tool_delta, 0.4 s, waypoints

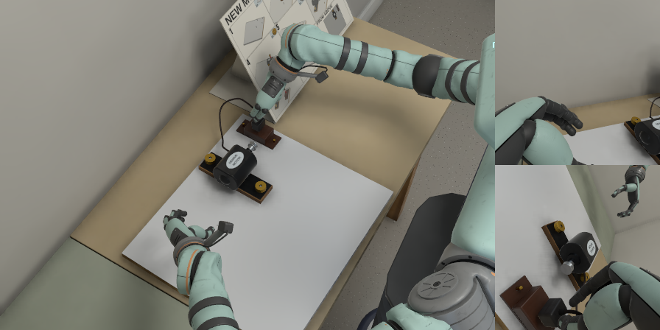R 28 1245 1024, -25 95 18, -56 1 -83, 7, tips 13 26 105, 13 53 106, 5 37 62. L -100 1183 702, 34 70 63, 88 0 -48, 50, tips 13 -8 104, 18 -70 105, 4 -71 105. Base. Camera 1336, 0 82 58, 100 0 0

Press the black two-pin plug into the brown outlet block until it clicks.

R500500500500500500495t500503500i500497499m500500499 L500500500500500500501t500500500i500500500m500500500 B500500500
